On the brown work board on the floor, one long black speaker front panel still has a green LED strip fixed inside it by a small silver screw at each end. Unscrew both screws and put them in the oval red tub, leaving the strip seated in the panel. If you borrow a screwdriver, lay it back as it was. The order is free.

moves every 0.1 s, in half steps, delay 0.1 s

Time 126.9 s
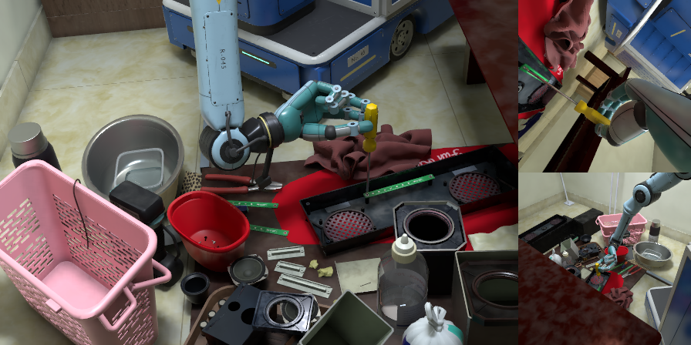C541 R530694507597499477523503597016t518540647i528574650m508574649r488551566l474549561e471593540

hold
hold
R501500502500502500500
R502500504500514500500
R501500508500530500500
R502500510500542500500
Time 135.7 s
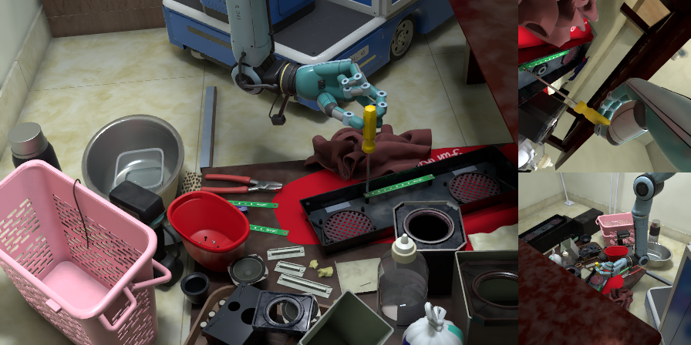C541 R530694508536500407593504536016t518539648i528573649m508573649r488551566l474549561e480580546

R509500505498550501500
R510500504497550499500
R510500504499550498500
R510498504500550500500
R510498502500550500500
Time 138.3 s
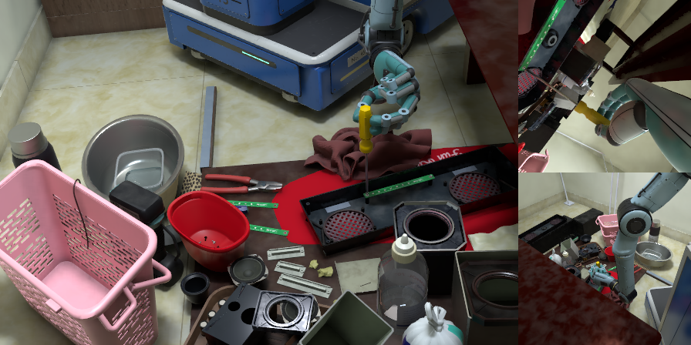C541 R532694507441498419581504441016t518539648i528574649m507573649r488551566l474549561e541581568

R486504508502438499500
R485504506500438500500
R485506506500436500500
R485504506500436500500
R484504504502436499500
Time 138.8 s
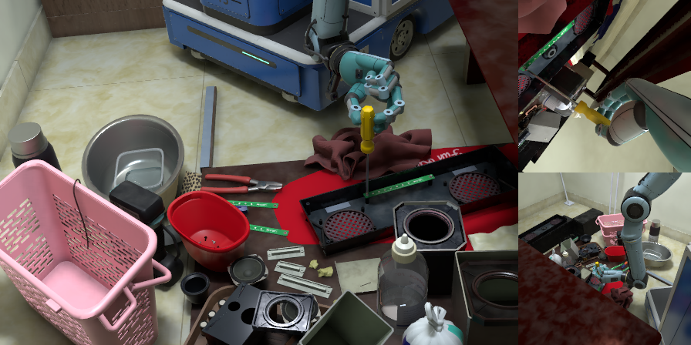C541 R531694507478499403597504478016t517540647i528574650m507574649r488551566l474549561e520582558

R486504502502436499500
R485504500500434500500
R485504500500434500500
R485504500500434500500
R486504497501436502500
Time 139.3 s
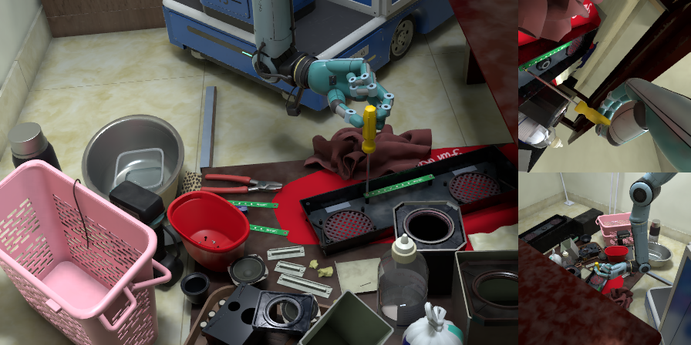C541 R531694507524498403597503523016t517540647i528574650m507574650r488551566l474549561e489581548

R487502495501436502500
R487502495503436501500
R488502492503436501500
R489504489501436502500t506529489m500485493
R492504490501436502500
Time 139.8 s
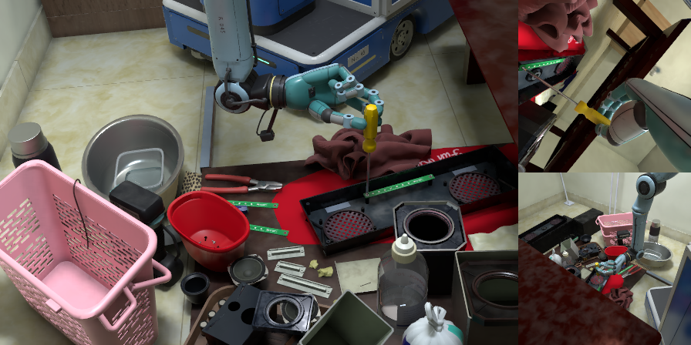C541 R530694507565498424576503564016t517540647i528574650m507574650r488551566l474549561e471582544

R492504490501436502500
R492504490501436502500
R494504490501438502500
R495504489501442502500
R497502493501460502500
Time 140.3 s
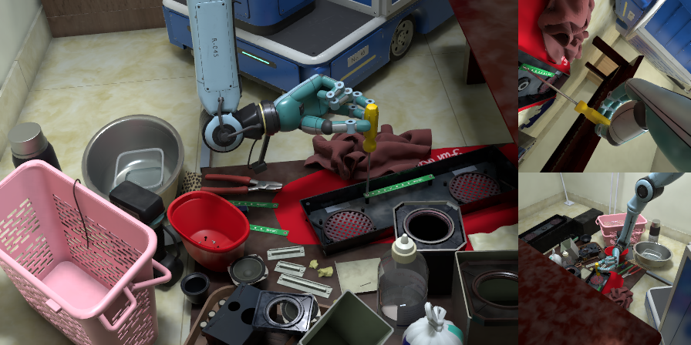C541 R530694507592498461539503592016t518540647i528574650m508574649r488551566l474549561e469589541

R499500498
hold
R501500502500500500500
hold
hold
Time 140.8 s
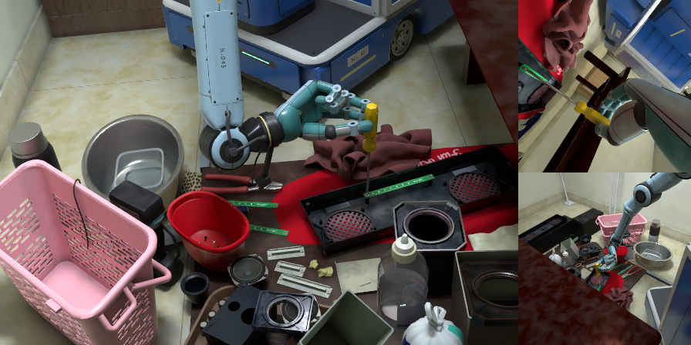C541 R530694507597499477523503597016t518540647i528574650m508574649r488551566l474549561e471593541

hold
hold
R502500504498512501500
R502500506498528501500
R504500509500540500500
R502500510500546500500
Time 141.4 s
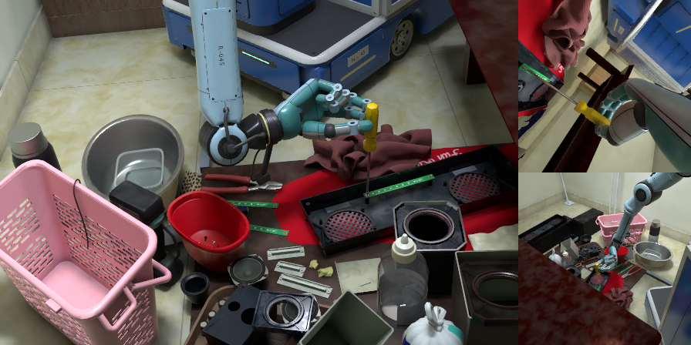C541 R530694507595499470530504595016t519540647i528574650m508574649r488551566l474549561e470590541

R502500510501548502500
R502500510501548502500
R504500509500548500500
R504500509500548500500
R506500508500548500500
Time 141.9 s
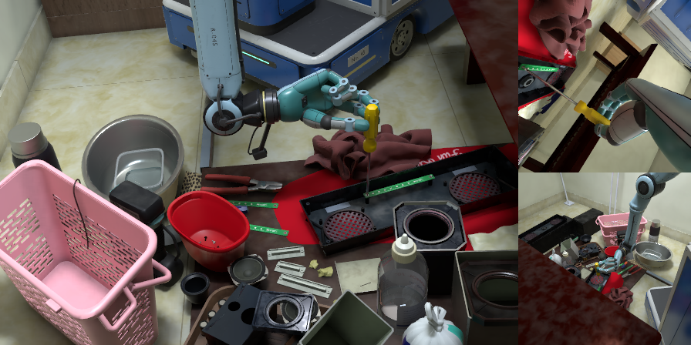C541 R530694507579499439561503579016t519539648i529574649m508573649r488551566l474549561e469583542

R506500508500548500500
R506500508500550500500
R508500508500550500500
R507500506500550500500
R509500505500548500500
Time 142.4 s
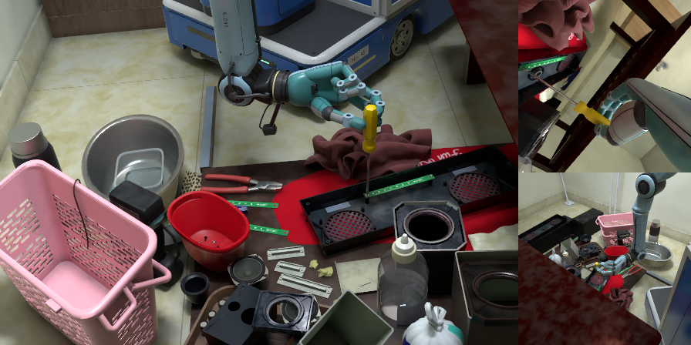C541 R530694507549500413587503549016t519539648i528573649m508573649r488551566l474549561e477580546

R509500505498548501500
R509500505498550501500
R509500505498550501500
R509500505500550500500
R510500502497550499500
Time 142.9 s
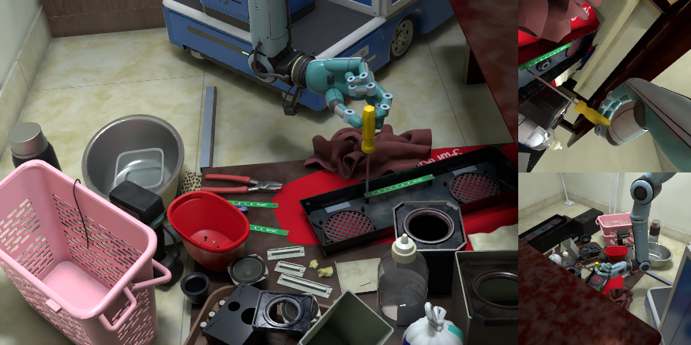C541 R531694508518500402598504518016t519539648i528573649m508573649r488551566l474549561e492580549

R510500504497550499500
R510500504498550501500
R512500502500550500500
R511498500500550500500
R511500500498550501500
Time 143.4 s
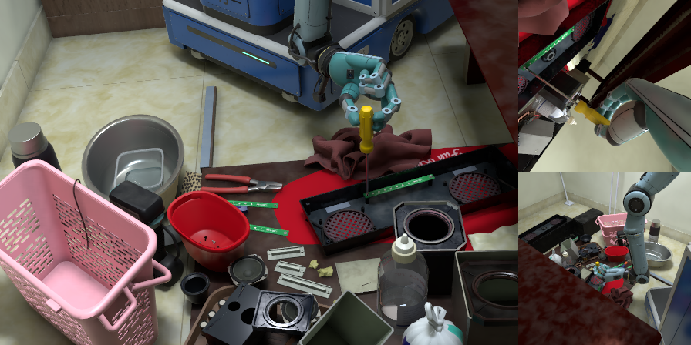C541 R531694507482499402598504482017t519538648i528573649m508573649r488551566l474549561e517581556

R511500500498552501500
R513500499500552500500
R513498499499550498500t504531488m498488495
R514500496499550498500
R514500496500550500500
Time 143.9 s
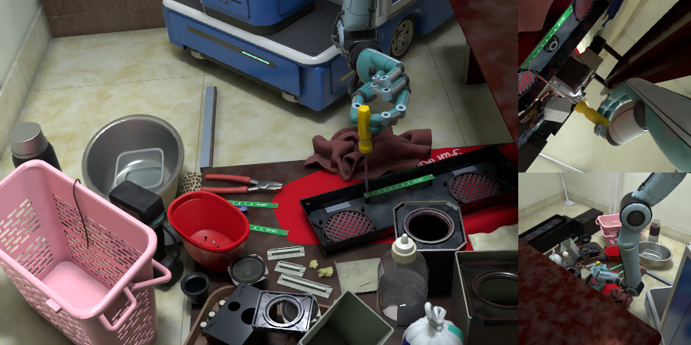C541 R531694507448499415585504448016t519538648i528573649m508573649r488551566l474549561e539580567

R513498495500550500500
R510498498500538500500
hold
R504500500
hold
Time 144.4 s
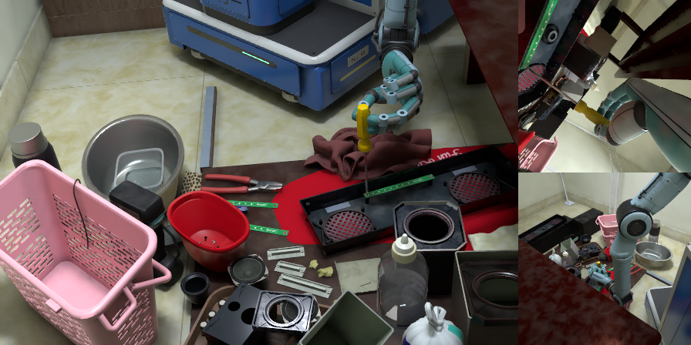C541 R531694508425499434566504425016t519539648i528573649m507573649r488551566l474549561e550580573

hold
R502504499
R502506499500496500500
R498506501500480500500
R492506506500460500500
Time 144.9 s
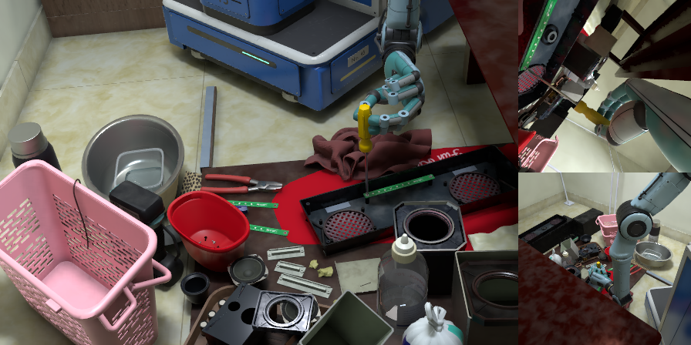C541 R532694508424499435565504424016t518539648i528573649m507573649r488551566l474549561e550581574

R488504507500446500500
R487504510502440499500
R487504510502438499500
R486506508502436499500
R486506508500436500500
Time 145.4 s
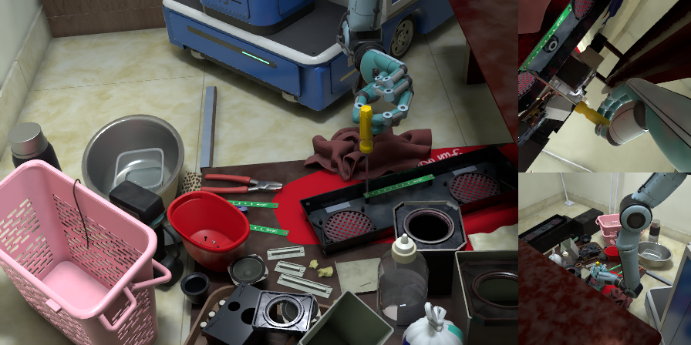C541 R532694507452499412588504452016t517539648i528573649m507573649r488551566l474549561e537581566

R485506506500436500500
R485504506500436500500
R484504504502436499500
R484504504502436499500
R484504503500436500500
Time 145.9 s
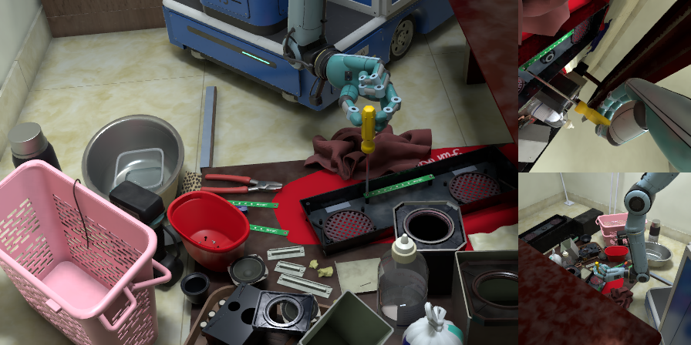C541 R531694507496499400600503496016t517539648i528573649m507573649r488551566l474549561e507582553

R486504502500436500500
R485504500500434500500
R486504497501434502500
R485504495501436502500
R487504495503436501500
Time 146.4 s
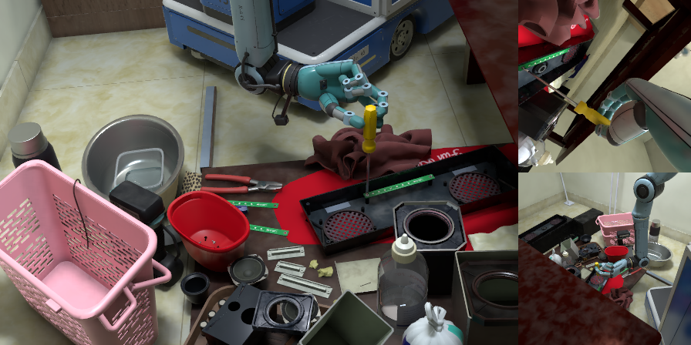C541 R531694508541498409591503541016t517539648i528573649m507573649r488551566l474549561e479581547

R489504494503436501500
R490504491501436502500
R492504490501436502500
R492504490501436502500
R492504490501436502500
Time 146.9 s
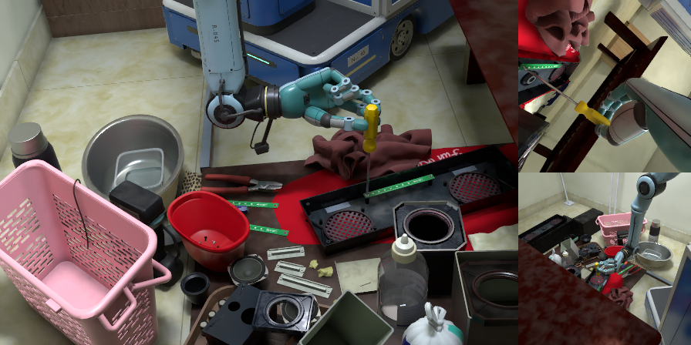C541 R530694507578498437563503578016t517539648i528573649m507573649r488551566l474549561e469584543

R494504490501438502500
R495504489501442502500
R498502494501460502500
R499500498
R501498502
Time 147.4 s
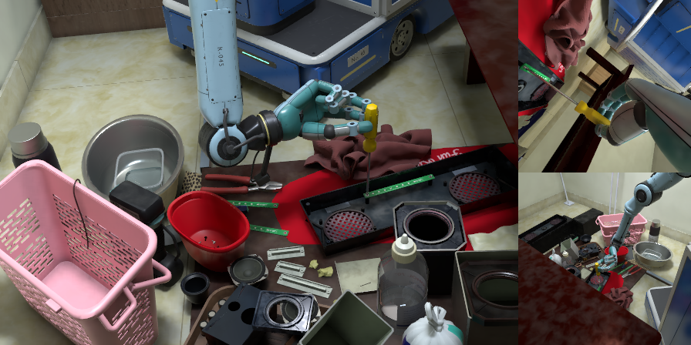C541 R530694507597498475525503597016t517539648i528574649m507573649r488551566l474549561e471593541

hold
R501500502500500500500
hold
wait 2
R499500503500506500500
R500500504500520500500
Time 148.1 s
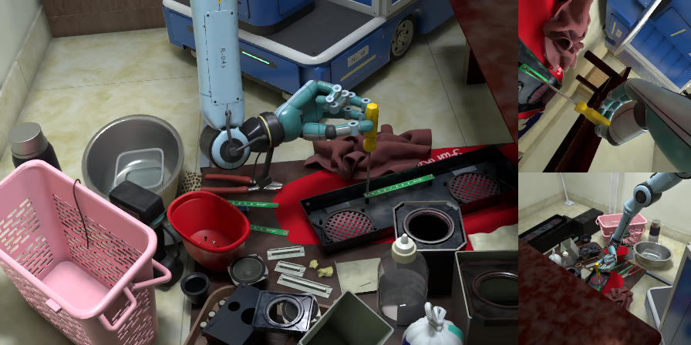C541 R530694507597499477523503597016t518539648i528574649m507573649r488551566l474549561e471593541

R501500508500536500500
R504500509500544500500
R504500509500548500500
R502500510501548502500
R502500510501548502500
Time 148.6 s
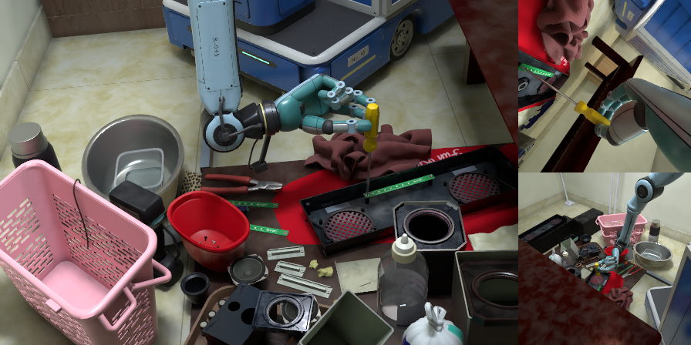C541 R530694507589499454546503589016t518539648i528573649m507573649r488551566l474549561e469587542

R504500509500548500500
R506500508500548500500
R506500508500548500500
R506500508500548500500
R507500506498550501500
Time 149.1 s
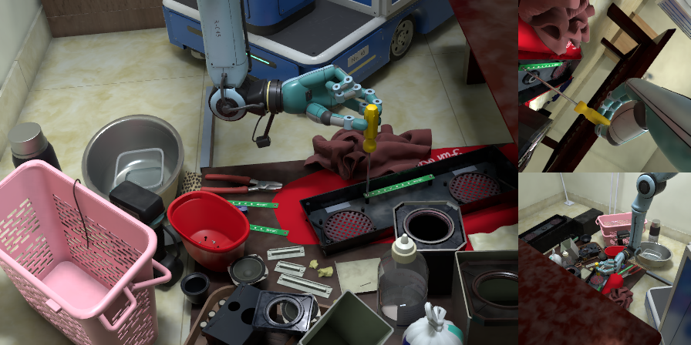C541 R530694507567499425574503567016t518539648i528573649m507573649r488551566l474549561e471581544

R507500506498550501500
R507500506500550500500
R508500508500548500500
R509500505500548500500
R509500505498550501500
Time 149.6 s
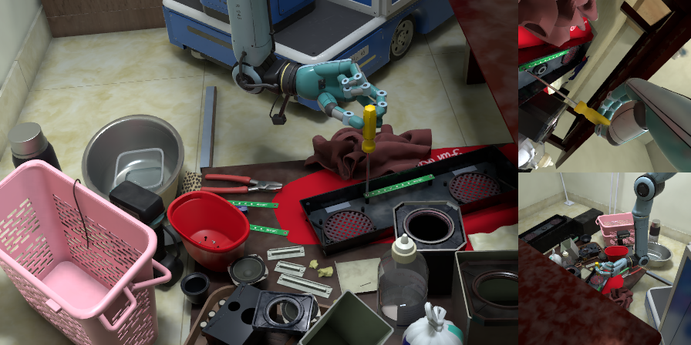C541 R530694508536500407593503536016t518539648i528573649m507573649r488551566l474549561e482580547

R510500504498550501500
R510500504498550501500
R510500504500550500500
R510500502500550500500
R510500502498550501500
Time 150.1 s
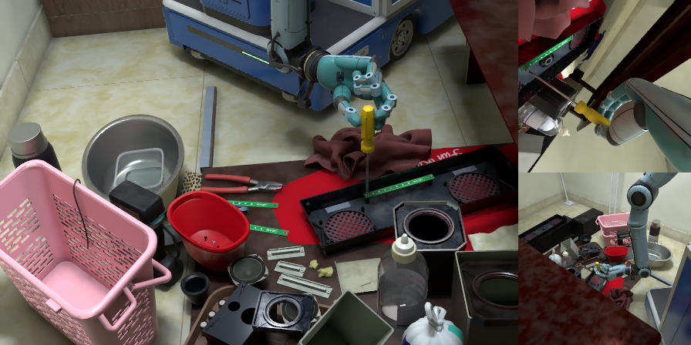C541 R531694508500500400600504500016t518539648i528573649m507573649r488551566l474549561e504581552

R512500502498550501500
R512498502498550501500
R513498499499552498500
R512500497499552498500
R514500496500552500500
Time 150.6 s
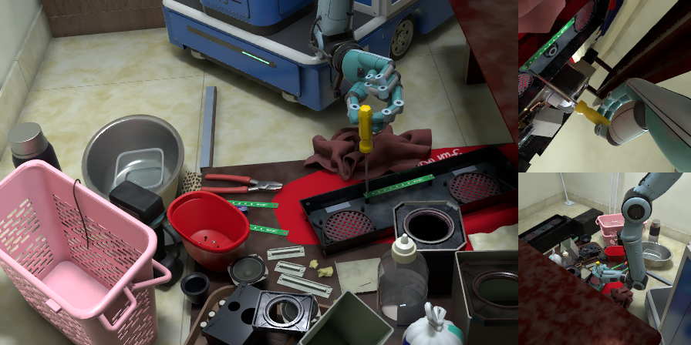C541 R531694508465499406593504465016t518539648i528573649m507573649r488551566l474549561e528580562

R512500497500550500500
R512500497500550500500
R512500497500550500500
R512500497500544500500
R510498498499528498500
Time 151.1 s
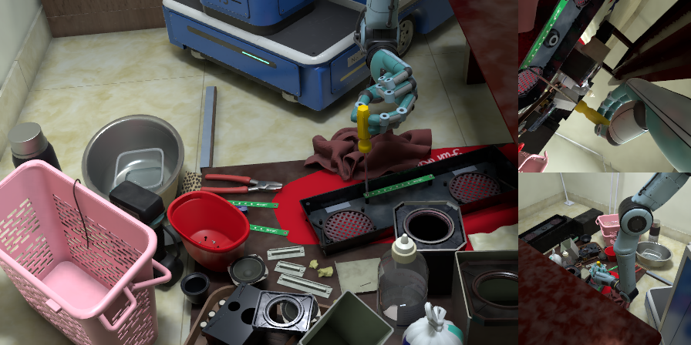C541 R531694507433499426574504433016t518539648i528573649m507573649r488551566l474549561e546580572

R506498500499514498500
Rt503531487m500487494
hold
hold
hold
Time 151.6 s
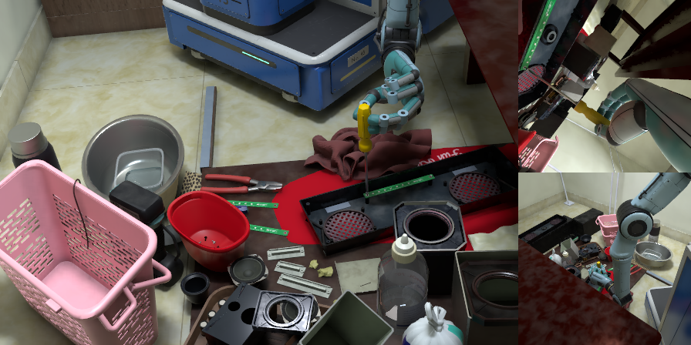C541 R532694508424499435565503424016t518539648i528574649m508573649r488551566l474549561e550580574

R502504499
R500508500500496500500
R496508502501480502500
R492506506501460502500
R489506509503446501500
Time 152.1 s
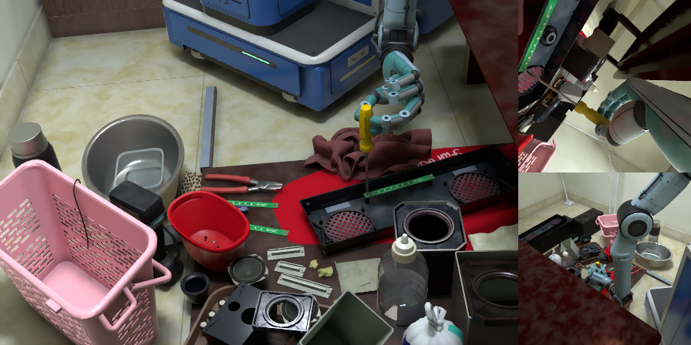C541 R532694507428499430570503428016t517539647i528574649m508573649r488551566l474549561e549581573

R487506510502440499500
R487506510502438499500
R486506508500436500500
R486506508500436500500
R483506507502436499500t505529489
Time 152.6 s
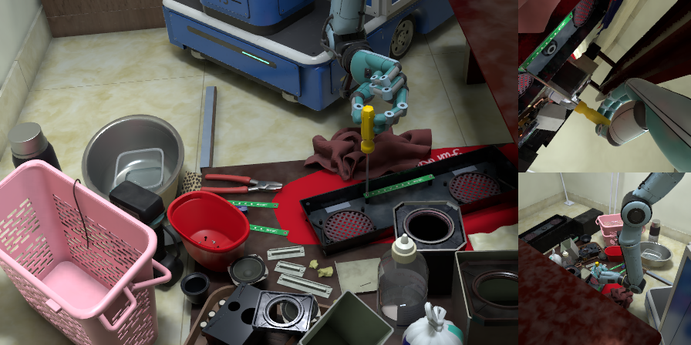C541 R532694507465499406594503465016t517540647i528574650m508574649r488552566l474549561e532581564

R483506507503436501500
R483506505503436501500
R484506504500436500500
R484504503500436500500
R486504502500434500500
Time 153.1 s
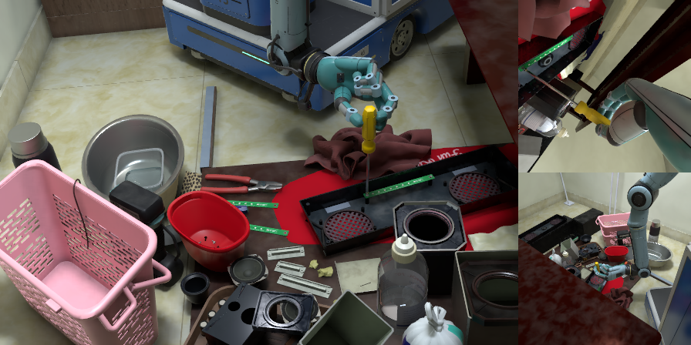C541 R531694507510498400600503509016t517540647i528574650m508574649r488552566l474549561e500581552

R485504500501434502500
R486504497501436502500
R485504495501436502500
R487504495503436501500
R489504494503436501500t506529488m499485493
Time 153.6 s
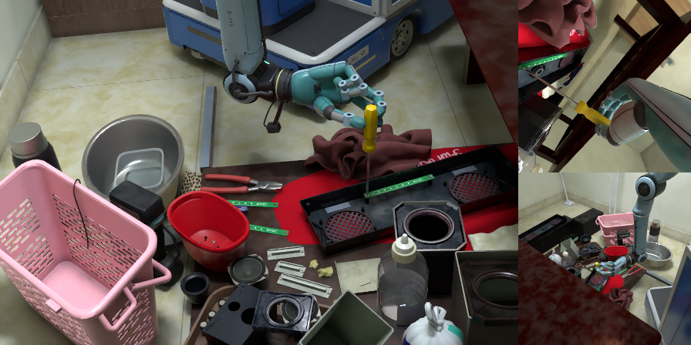C541 R530694507553498415585503553016t517540647i528574650m508574649r488552566l474549561e476581546

R490504491501436502500
R490504491501436502500
R492504490501436502500
R494504490501436502500
R494504490501436502500
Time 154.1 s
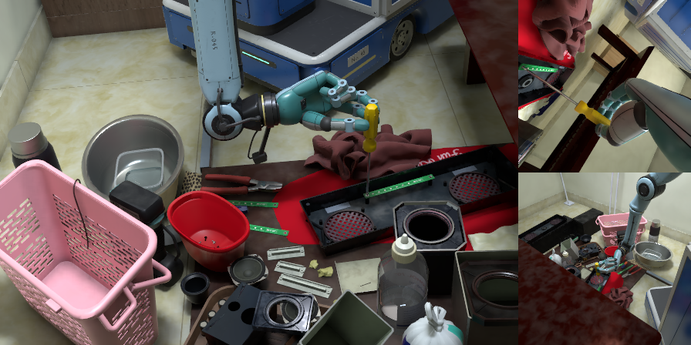C541 R530694507586498448552503586016t517540647i528574650m507574649r488552566l474549561e469585543

R494504490501440502500
R498502494499460503500
R499500498499482503500
hold
hold
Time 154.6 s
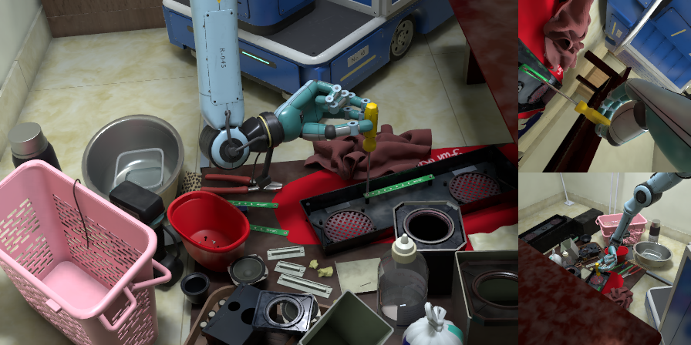C541 R530694507597499477523503597016t518540647i528574650m507574649r488552566l474549561e471593541

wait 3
R501500502
R501500502500508500500
R502500506500524500500
R503500507500538500500
R503500512500544500500
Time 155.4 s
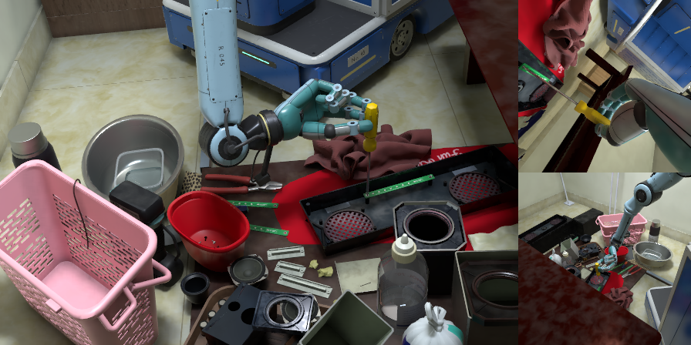C541 R530694507595499469531503595016t518540647i528574650m507574649r488551566l474549561e470589541

R502500510500546500500
R502500510500548500500
R504500509500548500500
R504500509501548502500
R506500508501548502500
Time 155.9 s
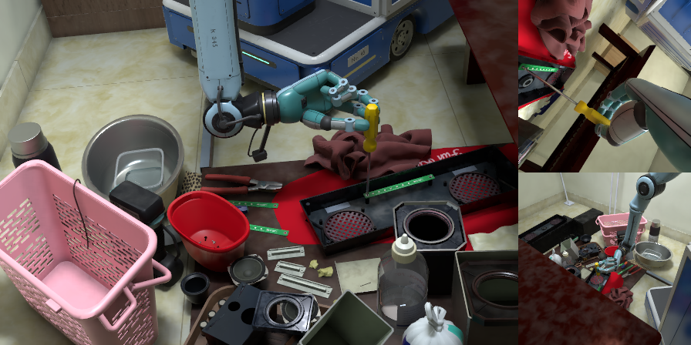C541 R530694507580499440560503580016t518539647i528574649m508574649r488552566l474549561e469584543

R506500508500548500500
R506500510500548500500
R506500510500548500500
R508500508500550500500
R508500508500550500500
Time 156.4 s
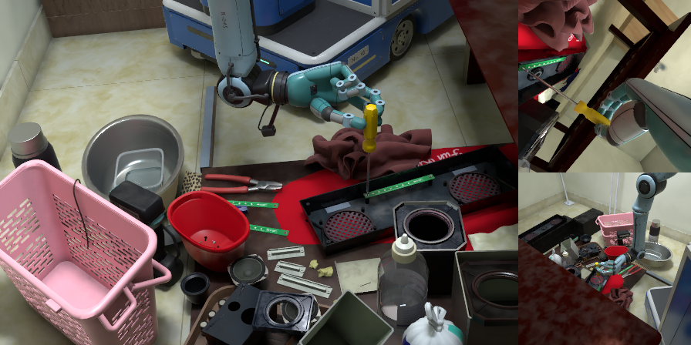C541 R530694507554500416584503554016t518539647i528574649m508573649r488552566l474549561e474580546

R509500505498550501500
R509500505498548501500
R509500505497548499500
R509500505497550499500
R510500504500550500500
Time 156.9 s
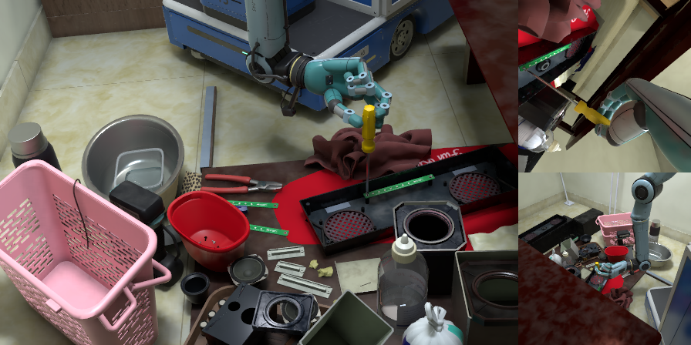C541 R531694508517499401598503517016t518539647i528574649m507573649r488551566l474549561e494580550

R512500503500550500500
R512500502500550500500
R510500502498550501500
R512500502498550501500
R512500502498552501500
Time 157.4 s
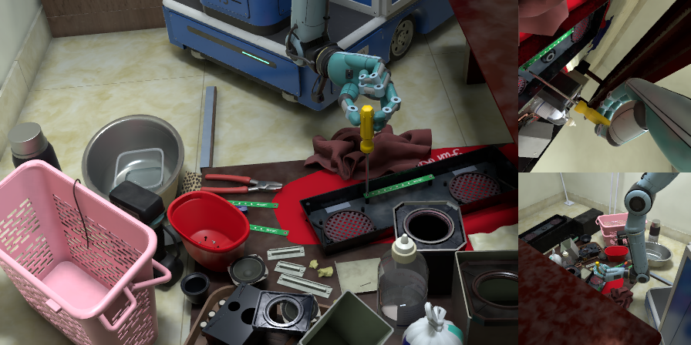C541 R531694507484500401599504484016t518539647i528573649m507573649r488552566l474549561e515580557

R513500499500552500500
R513498499500552500500
R513500499500550500500
R512500497497550499500
R511500495499550498500
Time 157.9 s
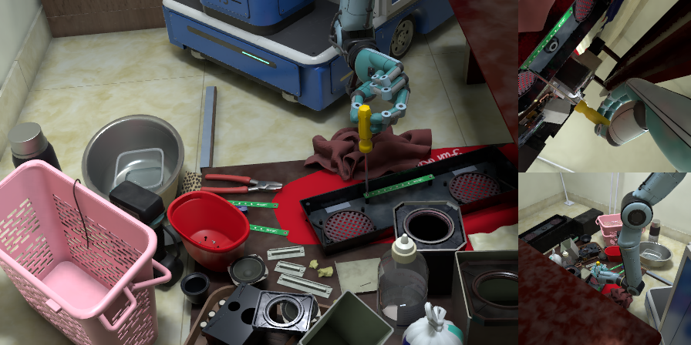C541 R531694508447499415584504447016t519539647i528573649m507573649r488552566l474549561e541580569

R513500495500550500500
R512500497500542500500
hold
hold
hold
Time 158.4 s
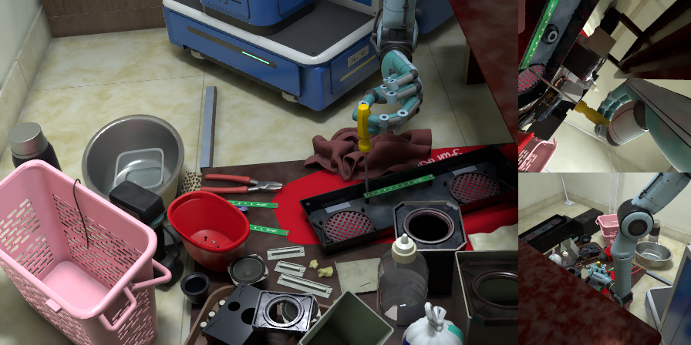C541 R531694508425499434566504425016t519539647i528573649m507573649r488552566l474549561e549580574

hold
hold
R500502500
R500506500500498500500
R496506502500480500500
R493506505500460500500
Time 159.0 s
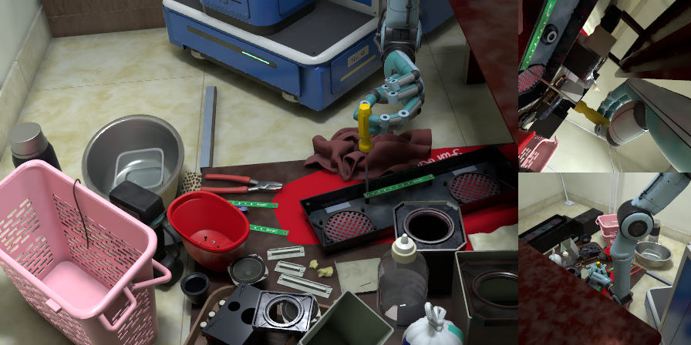C541 R532694508425499434566503425016t518539647i528573649m507573649r488552566l474549561e550581574

R489506509502446499500
R489504509502440499500
R486504508502438499500
R486506508500438500500
R485506506500436500500
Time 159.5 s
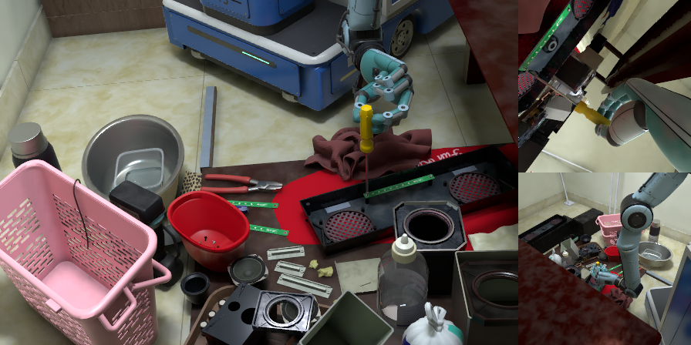C541 R532694507452499412588504452016t518539647i528574649m507573649r488552566l474549561e536580567

R485506506500436500500
R484504504500436500500
R484504504502436499500
R484504504502436499500
R486504502500436500500
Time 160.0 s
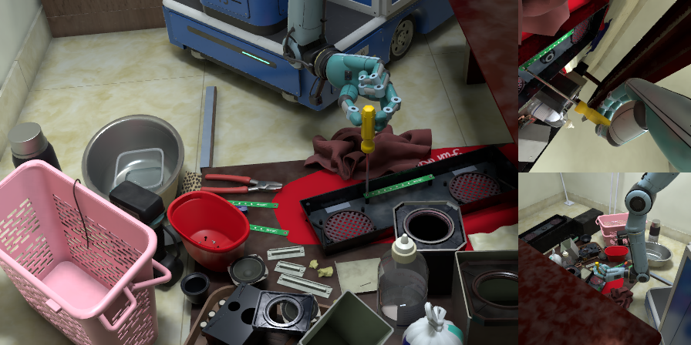C541 R531694507496499400600503496016t517539647i528574649m507573649r488552566l474549561e507581554

R486504502500434500500
R486504497500434500500
R485504495501434502500
R487504495501436502500
R487504495501436502500
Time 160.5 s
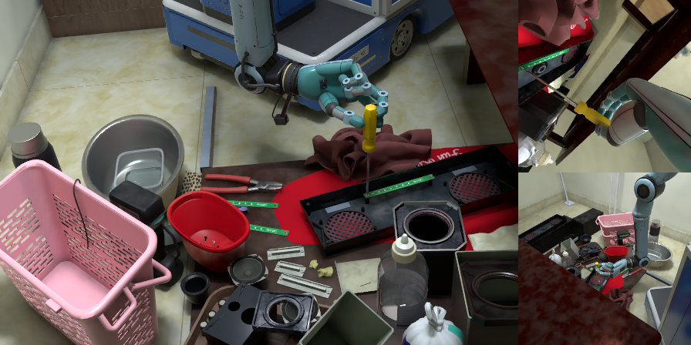C541 R531694508541498409591503541016t517539647i528574649m507573649r488552566l474549561e479581547

R488504492503436501500t506529489i497481493
R490504491501436502500
R491504489501436502500
R492504490501436502500
R493504488501438502500
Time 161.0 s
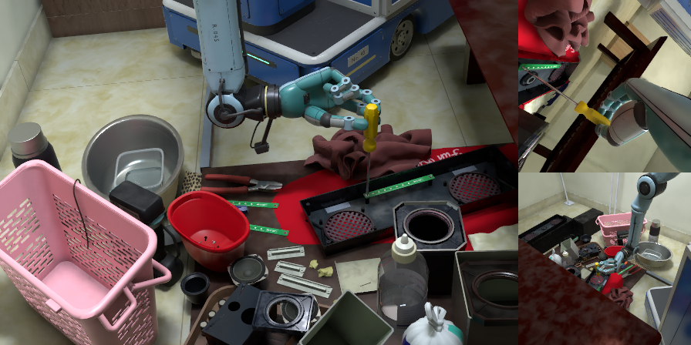C541 R530694507578498437563503578016t517539647i528574649m507573649r488552566l474549561e469584544

R494504490501438502500
R496504491501442502500
R498502494501460502500
R499500498
hold
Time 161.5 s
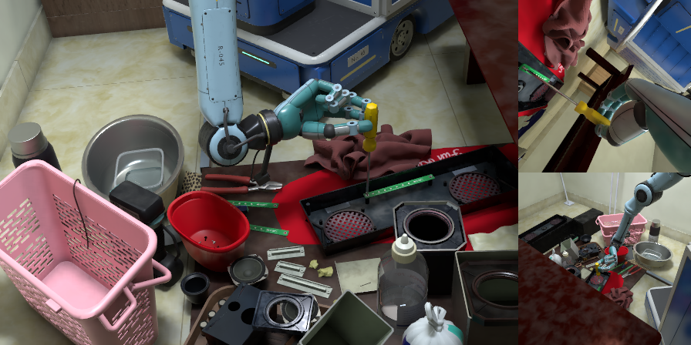C541 R530694507597499475525503597016t517539647i528573649m507573649r488552566l474549561e471593542

R500500500500500500500
hold
hold
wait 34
R500498500
hold
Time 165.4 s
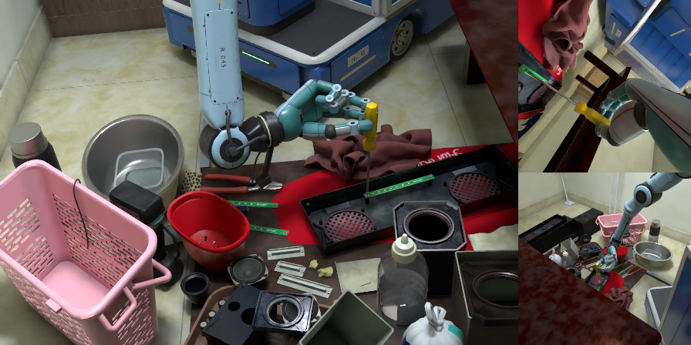C541 R530694507597499477523503597016t518539647i528573649m507573649r488552566l474549561e471593541

R500496500
hold
R501494497
hold
R500494500
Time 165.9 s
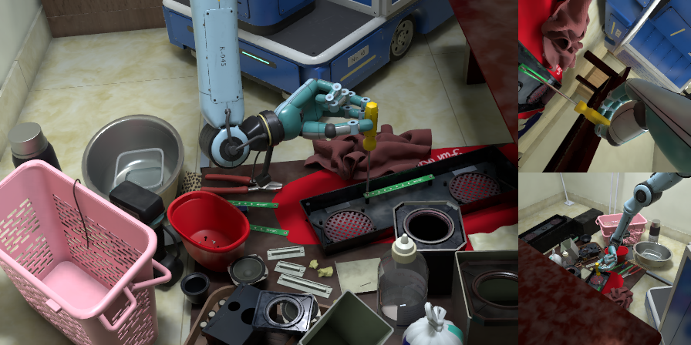C541 R530693507597499477523503597016t518539647i528573649m507573649r488552566l474549561e471592541

R500494500
R500494500
R500494500
hold
hold
